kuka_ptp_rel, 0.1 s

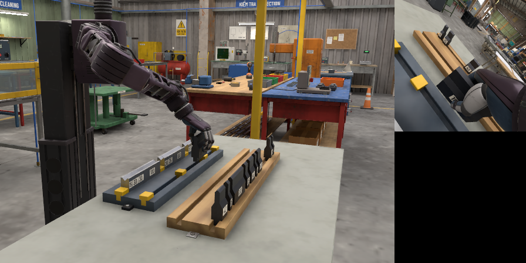R joints 71 63 -104 126 24 -64 87, 434 -204 87, 0 0 -100, 100 -5 0, 21, tips 12 24 104, 18 58 105, 4 56 105, -11 53 102, -23 54 92. Torso joints 773. Base. Camera 542 -1367 404, -10 97 -22, 99 11 2

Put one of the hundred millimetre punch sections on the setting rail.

PTP_REL {A1 -1.50, A2 -0.46, A3 -0.04, A4 0.52, A5 -1.88, A6 -0.60, A7 1.10}
GRIP(5.7)
